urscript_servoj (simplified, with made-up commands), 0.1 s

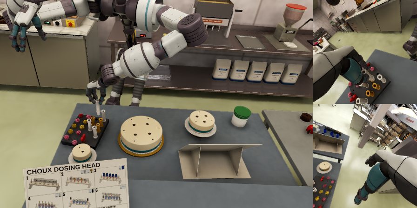R joints 96 41 -46 117 58 -109 56, 677 -148 554, 0 1 -100, 100 0 0, 119, tips 21 -14 152, 30 130 154, 6 130 155. L joints -55 136 49 116 121 -29 -56, 540 79 201, 0 0 -100, 14 99 0, 13, tips 21 -40 153, 30 -75 155, 5 -74 154. Torso joints 494. Base. Camera 1443 704 1021, -76 -23 -61, -35 93 8
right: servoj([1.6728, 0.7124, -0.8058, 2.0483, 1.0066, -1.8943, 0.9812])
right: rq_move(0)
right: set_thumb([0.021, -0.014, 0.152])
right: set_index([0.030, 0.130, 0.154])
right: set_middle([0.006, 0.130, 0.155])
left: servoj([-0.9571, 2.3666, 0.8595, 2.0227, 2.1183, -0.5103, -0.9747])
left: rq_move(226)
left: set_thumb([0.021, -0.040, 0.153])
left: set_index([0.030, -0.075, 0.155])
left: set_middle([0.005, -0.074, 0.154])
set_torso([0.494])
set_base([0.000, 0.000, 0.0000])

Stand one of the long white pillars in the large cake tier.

right: servoj([1.6700, 0.7126, -0.8079, 2.0485, 1.0047, -1.8930, 0.9812])
left: servoj([-0.9234, 2.2889, 0.8241, 2.0066, 2.1323, -0.5083, -0.9519])
left: rq_move(254)
left: set_thumb([0.023, -0.054, 0.149])
left: set_index([0.029, -0.064, 0.151])
left: set_middle([0.006, -0.070, 0.152])
set_torso([0.495])
